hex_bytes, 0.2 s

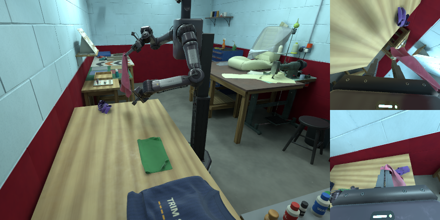R -297 208 1473, -70 55 -45, -39 24 89, 2. L -205 486 1274, -39 46 80, -64 -75 13, 38. Base. Camera 1463, 0 42 91, 100 0 0

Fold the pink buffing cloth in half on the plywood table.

8008047FF800800800FC17BD81A85378C7E5656A78800800800
